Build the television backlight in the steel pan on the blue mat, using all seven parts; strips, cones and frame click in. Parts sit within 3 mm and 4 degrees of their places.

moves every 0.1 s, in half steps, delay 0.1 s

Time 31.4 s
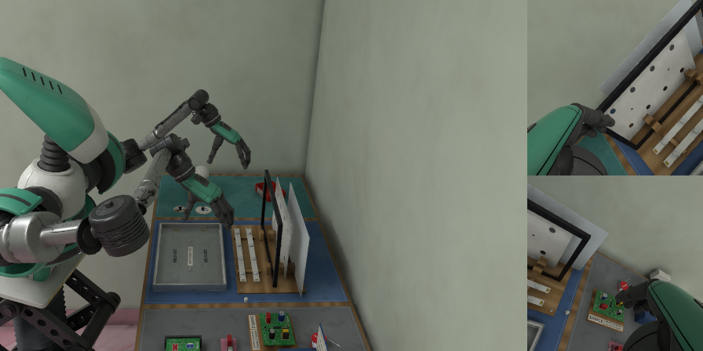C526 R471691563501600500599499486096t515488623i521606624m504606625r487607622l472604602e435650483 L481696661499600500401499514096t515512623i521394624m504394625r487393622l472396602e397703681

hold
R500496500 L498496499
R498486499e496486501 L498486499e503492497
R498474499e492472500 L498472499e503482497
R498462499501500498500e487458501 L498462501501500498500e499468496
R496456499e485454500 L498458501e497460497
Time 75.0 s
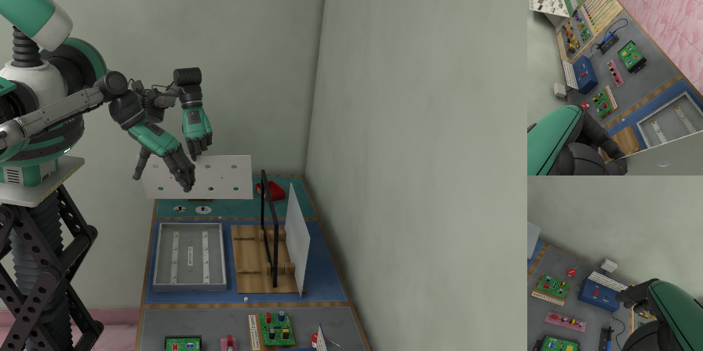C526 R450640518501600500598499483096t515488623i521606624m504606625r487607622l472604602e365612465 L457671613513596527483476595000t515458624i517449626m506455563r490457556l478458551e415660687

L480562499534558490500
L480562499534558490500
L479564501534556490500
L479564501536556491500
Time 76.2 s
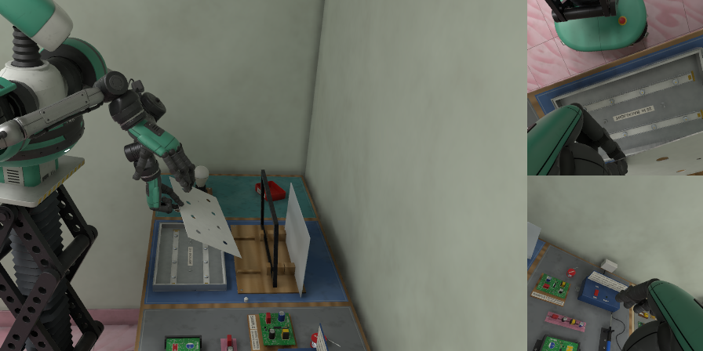C526 R450640518501600500599499483096t515488623i521606624m504606625r487607622l472604602e365612465 L446713615584547528540412526000t515459624i517449626m506455563r490457556l478458551e412664686

L456574503511528468500
L454570502507522473500
L454564500504516478500
L465548499502512486500
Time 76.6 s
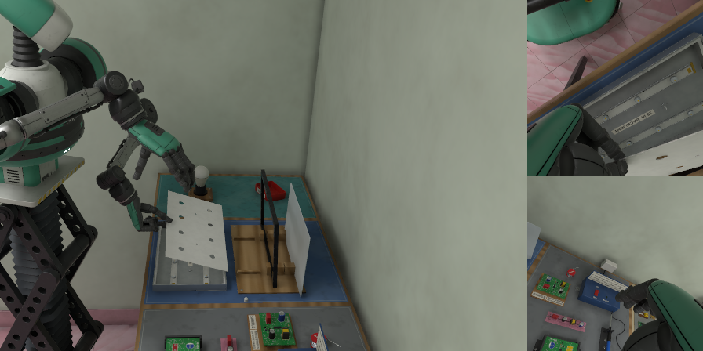C526 R450640518501600500598499483096t515488623i521606624m504606625r487607622l472604602e365612465 L437727615596525513523404514000t515459624i517449626m506455563r490457556l478458551e405669688

L478530498500508492500
L489514501
hold
L500500500501500498500
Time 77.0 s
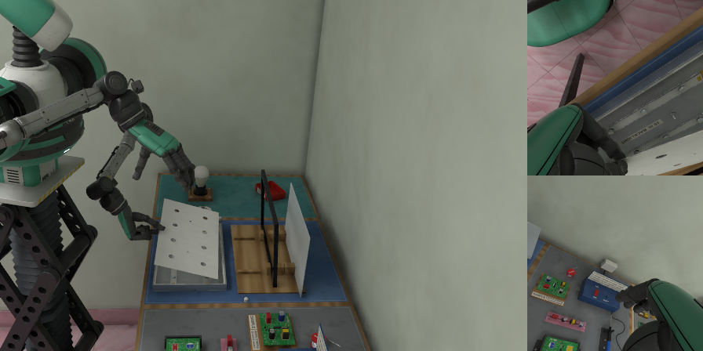C526 R450640518501600500598499483096t515488623i521606624m504606625r487607622l472604602e365612465 L432733615598519509518402513000t515459624i517449626m506455563r490457556l478458551e402671687

hold
hold
L502506501494498500500
L504514501490498499500
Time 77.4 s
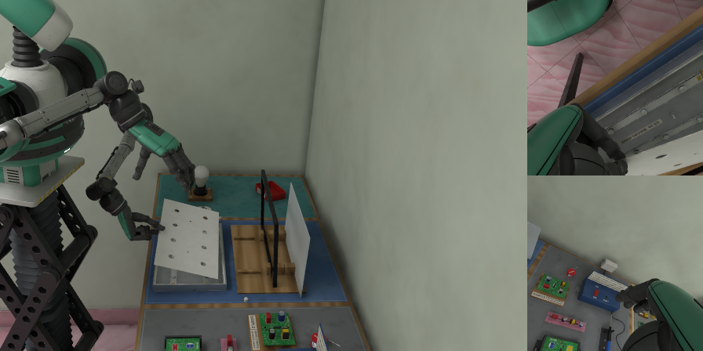C526 R450640518501600500598499483096t515488623i521606624m504606625r487607622l472604602e365612465 L432733614598519508517402513000t515459624i517449626m506455563r490457556l478458551e402672687

L503520503486496498500t506478491
L503524503485496500500
L501524502490498499500
L502522501
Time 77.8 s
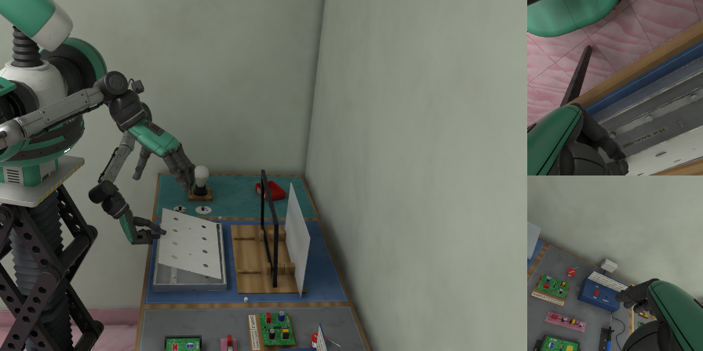C526 R450640518501600500598499483096t515488623i521606624m504606625r487607622l472604602e365612465 L433738615598520509517404523000t516459624i517449625m506455563r490457556l478458551e400671688

L500522500498500499500
L500522500
L498520499
L498516499
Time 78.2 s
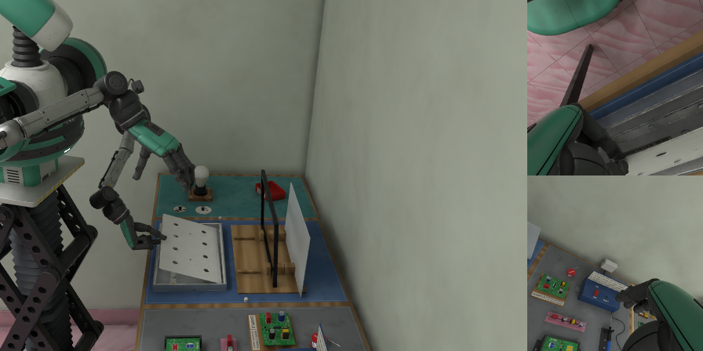C526 R450640518501600500598499483096t515488623i521606624m504606625r487607622l472604602e365612465 L433743615598519509517404524000t516459624i517449625m506455563r490457556l478458551e400673688

L500510500
hold
hold
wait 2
L503492505499500512500t504483493i502516493
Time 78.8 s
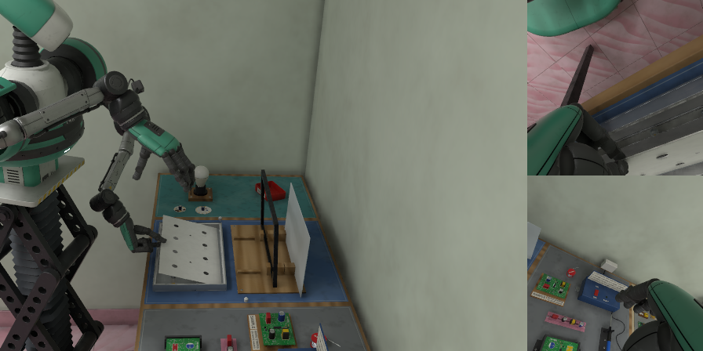C526 R450640518501600500598499483096t515488623i521606624m504606625r487607622l472604602e365612465 L433744615598519509517404524000t516459624i517449625m506455563r490457556l478458551e399673687

L505486505496500524500t501494498i500506498
L507486506496500530500t499501500i498500500
L509490504496500532500t499502500i498499500
L508494500495500536500t500502500i500499500
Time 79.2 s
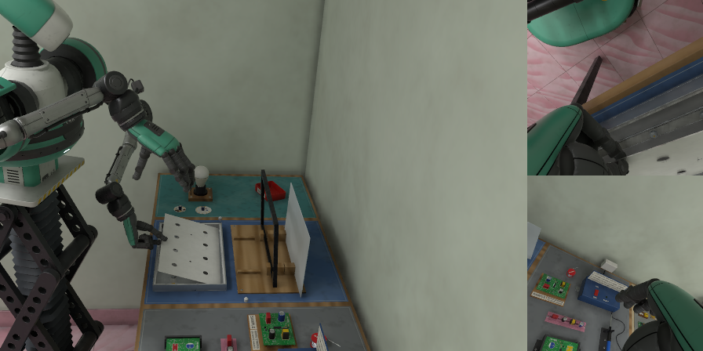C526 R450640518501600500598499483096t515488623i521606624m504606625r487607622l472604602e365612465 L434743616593536509533409526000t515461624i517447626m506455563r490457556l478458551e402668691

L511494499497500536500t501502500i500498500
L510496501496500538500t501505500i499492500m500500502r500501501l500501501e527470507
L510498503496500540500t500511499i497483498m500501506r500501502l501503503
L510498501494498540500t500515500i497476496m500502507r500502506l500501504
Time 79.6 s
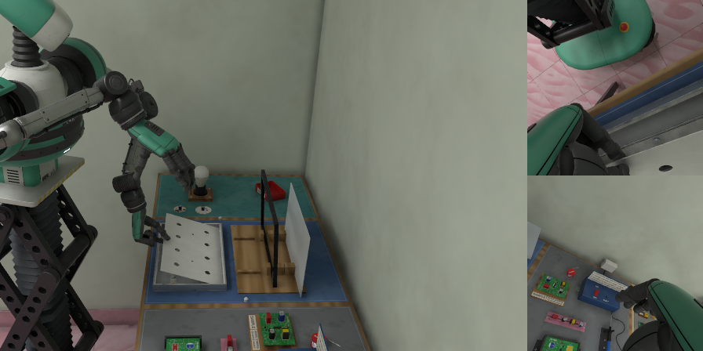C526 R450640518501600500598499483096t515488623i521606624m504606625r487607622l472604602e365612465 L435743616582557508553420527000t516464625i517446626m506455564r490457556l478458551e406663692

L510500501496498540500t499511500i497476496r500501504l501501503
L508500500495500542500t500505500i498483497m500501503r500502504l501500505
L506500500494500540500i500496501m500499504r500502503
L504500499495500526500i501507503r500501503l500500504
